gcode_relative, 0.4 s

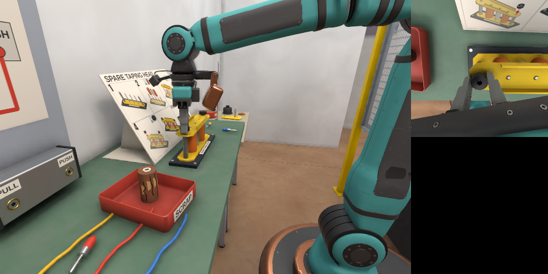R 559 -9 117, 0 0 -100, 21 -98 0, 28. Camera 377 552 303, 19 -92 -35, -98 -21 0

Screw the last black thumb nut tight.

G91 G1 X-0.2 Y-0.4 Z0.1 A0.0 B0.0 C0.3 S38.3
